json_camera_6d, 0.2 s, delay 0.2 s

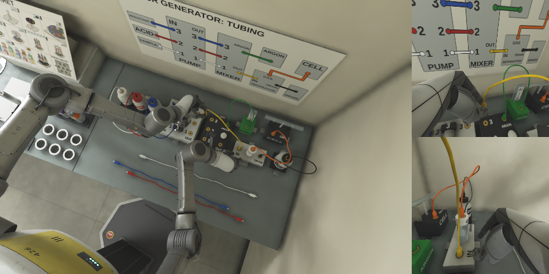R 132 86 1155, 42 -11 90, 74 61 -27, 13, tips 15 30 134, 17 72 136, 7 47 80, -11 43 71. L -7 -101 1084, 57 30 77, -26 95 -18, 0, tips 17 -39 134, 17 -61 137, 7 -48 68, -11 -47 60. Base. Camera 1231, 0 -23 -97
{"right": {"position": [0.132, 0.086, 1.155], "rotation": [0.518, -0.784, -0.342, 0.744, 0.610, -0.271], "gripper": 0.013, "thumb": [0.015, 0.030, 0.134], "index": [0.017, 0.072, 0.136], "middle": [0.007, 0.047, 0.080], "ring": [-0.011, 0.043, 0.071]}, "left": {"position": [-0.007, -0.101, 1.084], "rotation": [0.780, 0.102, -0.618, -0.263, 0.948, -0.177], "gripper": 0.000, "thumb": [0.017, -0.039, 0.134], "index": [0.017, -0.061, 0.137], "middle": [0.007, -0.048, 0.068], "ring": [-0.011, -0.047, 0.060]}, "base": [0.000, 0.000, 0.000]}

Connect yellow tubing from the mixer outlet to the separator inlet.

{"right": {"position": [0.133, 0.095, 1.154], "rotation": [0.474, -0.823, -0.313, 0.782, 0.557, -0.281], "gripper": 0.013, "thumb": [0.015, 0.029, 0.134], "index": [0.016, 0.072, 0.136], "middle": [0.007, 0.047, 0.081], "ring": [-0.011, 0.043, 0.071]}, "left": {"position": [-0.002, -0.094, 1.089], "rotation": [0.780, 0.102, -0.618, -0.263, 0.949, -0.176], "gripper": 0.000, "thumb": [0.022, -0.052, 0.130], "index": [0.019, -0.048, 0.132], "middle": [0.007, -0.048, 0.068], "ring": [-0.011, -0.047, 0.060]}, "base": [0.000, 0.000, 0.000]}
